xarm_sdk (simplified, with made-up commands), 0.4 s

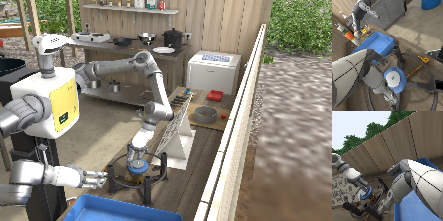R 430 -356 251, 20 84 -50, 97 -23 0, 104, tips 9 -10 133, 25 112 135, 7 113 135, -11 113 131. L 533 -114 168, -6 16 -99, 32 94 14, 104, tips 9 10 133, 25 -113 135, 7 -109 135, -11 -44 71. Base. Camera 875 -1102 933, -19 87 -45, 97 23 3
right.set_servo_cartesian([430.5, -356.3, 250.9, 179.8, -60.2, 76.6])
right.set_gripper_position(850)
right.move_thumb(8.8, -10.0, 133.1)
right.move_index(24.9, 112.3, 134.9)
right.move_middle(6.5, 112.7, 135.3)
right.move_ring(-11.4, 113.1, 131.3)
left.set_servo_cartesian([533.0, -114.1, 168.1, 172.1, -6.1, 162.1])
left.set_gripper_position(850)
left.move_thumb(8.8, 10.0, 133.0)
left.move_index(25.5, -112.5, 134.7)
left.move_middle(6.6, -108.9, 135.0)
left.move_ring(-10.6, -43.7, 71.3)
base.move(0.0, 0.0, 0.0)

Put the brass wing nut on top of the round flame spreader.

right.set_servo_cartesian([430.7, -356.7, 250.6, 179.8, -60.2, 76.7])
right.move_thumb(8.8, -9.9, 133.1)
right.move_index(24.9, 112.2, 134.9)
right.move_ring(-11.4, 113.1, 131.4)
left.set_servo_cartesian([529.5, -91.7, 185.0, 172.5, -5.9, 163.5])
left.set_gripper_position(745)
left.move_thumb(9.8, 1.1, 134.0)
left.move_index(25.4, -103.6, 135.7)
left.move_middle(6.7, -101.8, 135.1)
left.move_ring(-10.6, -43.7, 71.5)
base.move(0.0, 0.1, 0.0)
